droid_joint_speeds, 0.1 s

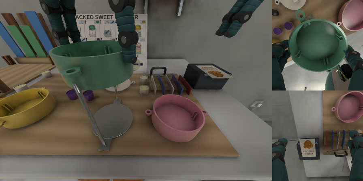R joints 100 79 -80 115 106 -87 -33, 404 -249 224, 0 0 -100, 0 100 0, 126, tips 0 -75 146, 12 74 147, -12 74 147. L joints 99 50 -71 118 -80 90 -31, 353 66 202, 0 0 -100, -50 -86 0, 113, tips 0 66 146, 12 -64 147, -12 -64 147. Torso joints 483. Base. Head 0 37. Camera 195 0 232, 80 0 -60, 0 -100 0

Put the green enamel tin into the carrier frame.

[0.00, 0.00, 0.00, 0.00, 0.00, 0.00, 0.00, 0.00, 0.000, 0.000, 0.000, 0.000, 0.000, 0.000, 0.000, 0.000, 0.000, -0.04, 0.01, -0.02, 0.01, -0.05, -0.02, -0.01, 0.22, 0.000, 0.000, 0.000, 0.000, 0.000, 0.000, 0.000, 0.000, 0.000, 0.000, 0.000, 0.000, 0.00, 0.00, 0.00]
